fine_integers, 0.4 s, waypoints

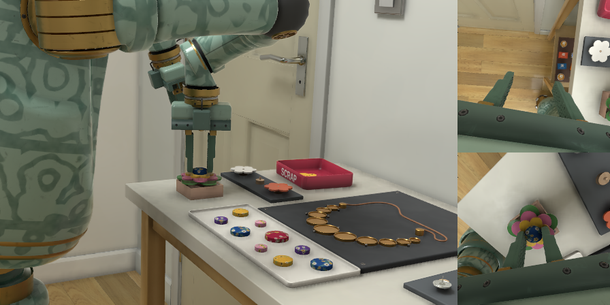R 397 75 57, 1 -1 -100, 92 -38 1, 27. L 453 302 115, 32 3 -95, -12 -99 -7, 65. Base. Camera -142 -1110 386, 44 87 -23, 90 -44 4
39709,7523,5660,26068,17382,31,2670,45274,30194,11501,-30402,2068,-4972,6468,0,0,0

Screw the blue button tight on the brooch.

39722,7552,5625,27637,14745,3,1690,45255,30205,11503,-30404,2068,-4975,6468,3,2,-1
